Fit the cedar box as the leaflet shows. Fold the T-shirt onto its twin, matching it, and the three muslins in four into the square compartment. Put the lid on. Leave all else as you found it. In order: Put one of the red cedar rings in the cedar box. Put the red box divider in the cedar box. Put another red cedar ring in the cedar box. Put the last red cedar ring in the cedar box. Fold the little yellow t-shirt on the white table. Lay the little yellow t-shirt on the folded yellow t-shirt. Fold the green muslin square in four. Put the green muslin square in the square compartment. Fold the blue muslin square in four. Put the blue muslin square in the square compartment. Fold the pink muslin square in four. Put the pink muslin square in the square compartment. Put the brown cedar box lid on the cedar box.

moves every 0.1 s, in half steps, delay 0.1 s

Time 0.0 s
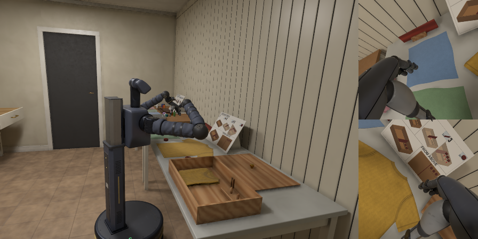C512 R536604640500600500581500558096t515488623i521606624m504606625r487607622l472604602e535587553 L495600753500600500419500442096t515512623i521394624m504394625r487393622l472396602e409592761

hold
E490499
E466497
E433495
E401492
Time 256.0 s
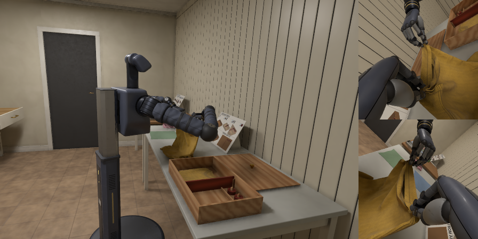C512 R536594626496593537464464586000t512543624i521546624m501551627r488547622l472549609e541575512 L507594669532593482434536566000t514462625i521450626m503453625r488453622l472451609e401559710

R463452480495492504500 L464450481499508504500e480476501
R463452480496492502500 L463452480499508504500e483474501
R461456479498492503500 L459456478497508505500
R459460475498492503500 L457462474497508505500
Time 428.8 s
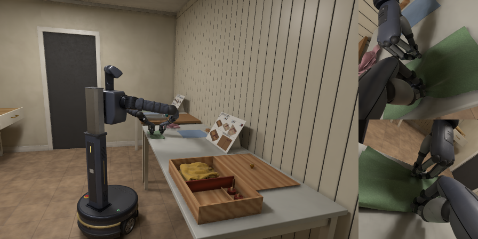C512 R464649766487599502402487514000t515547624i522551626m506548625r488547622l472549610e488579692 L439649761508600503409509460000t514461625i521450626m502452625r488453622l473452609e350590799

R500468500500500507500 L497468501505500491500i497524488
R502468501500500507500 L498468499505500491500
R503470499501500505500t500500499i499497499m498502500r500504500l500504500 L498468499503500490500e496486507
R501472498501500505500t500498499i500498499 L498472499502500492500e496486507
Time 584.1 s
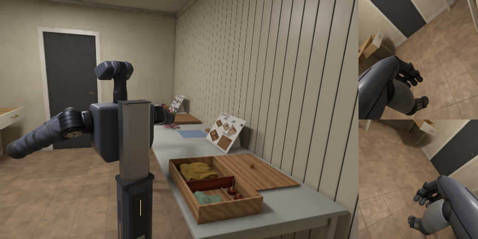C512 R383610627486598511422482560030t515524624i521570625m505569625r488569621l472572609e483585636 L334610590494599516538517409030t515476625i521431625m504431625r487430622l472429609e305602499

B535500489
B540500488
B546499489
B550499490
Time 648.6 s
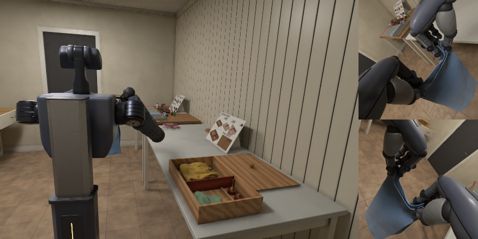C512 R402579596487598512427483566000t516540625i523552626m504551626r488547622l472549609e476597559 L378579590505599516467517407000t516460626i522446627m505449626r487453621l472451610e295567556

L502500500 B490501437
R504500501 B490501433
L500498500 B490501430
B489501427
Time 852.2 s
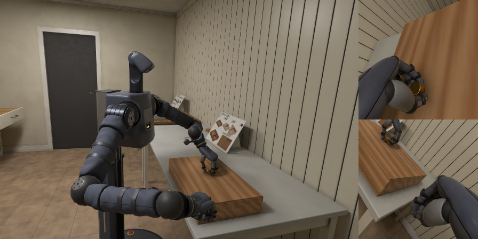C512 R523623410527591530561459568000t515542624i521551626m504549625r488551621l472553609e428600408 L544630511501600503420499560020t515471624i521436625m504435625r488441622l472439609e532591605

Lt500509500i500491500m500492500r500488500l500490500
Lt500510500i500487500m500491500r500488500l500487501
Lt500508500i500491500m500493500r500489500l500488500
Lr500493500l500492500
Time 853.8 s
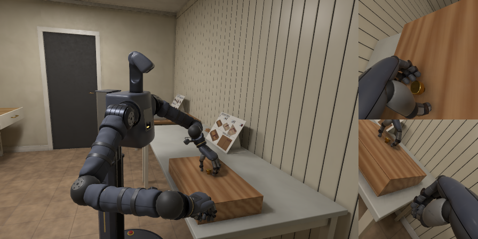C512 R523622409527591530561459568007t515536624i522558627m504558626r487558622l471560610e427600408 L544628511501600503420499560067t515493625i521409626m504413626r488412622l472411609e532591605

R490490496i500521499m500517499r501518500l501518500 L500474498i500501500
R490490496i499513498m500512498l501510499 L500470498m500499500
R490492496m500507499r500506499l501506499 L502470500i500502500
R492490496 L502468500
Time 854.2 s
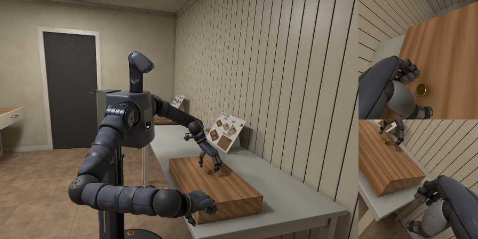C512 R521620408527591530561459568049t515515624i521579625m504578625r488577622l472579610e426599407 L544622511501600503420499560071t515496624i521410625m504411625r488410622l472410608e534588604

R492490496 L500464500e512476495
R490490498r500501500 L498458500500500502500
R490490498 L498450500
R490490496 L498446502500500504500
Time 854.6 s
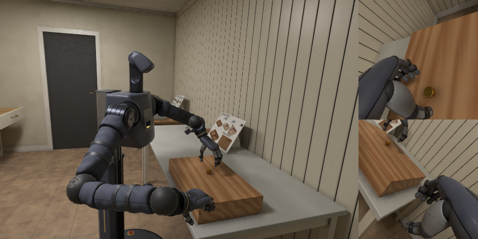C512 R519618408527591530561459568050t514514624i521580625m504579625r487580622l472582609e424599407 L544613511500600503420498560070t515496624i521410625m504411625r488410622l472410608e536583602

R490490496 L498444502500500504500
R492490498 L496444500500498504500
R492490496 L496446500500498504500
R492492496 L498456502500500504500
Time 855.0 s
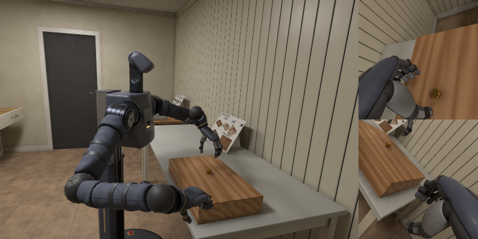C512 R517616407527591530561459568050t514514624i521580625m504579625r488580622l472582609e423598407 L543600511497600503419496559070t515496624i521410625m504411625r488410622l472410608e539577600

L500472502
R498498500 L500486500
hold
hold
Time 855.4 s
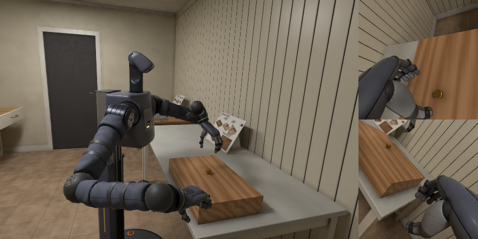C512 R516615406527591530561459568050t514514624i521580625m504579625r488580622l472582609e423598407 L543596511496600503420495559070t515496624i521410625m504411625r488410622l472410608e540576599

hold
hold
hold
hold
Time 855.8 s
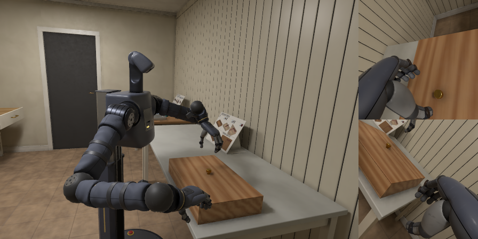C512 R516615406527591530561459568050t514514624i521580625m504579625r488580622l472582609e423597407 L543596511496600503420495559070t515496624i521410625m504411625r488410622l472410608e540575599

hold
hold
hold
hold
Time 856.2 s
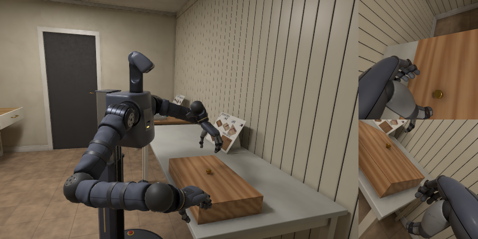C512 R516615406527591530561459568050t514514624i521580625m504579625r488580622l472582609e423597407 L543597511496600503420495559070t515496624i521410625m504411625r488410622l472410608e540576599

done
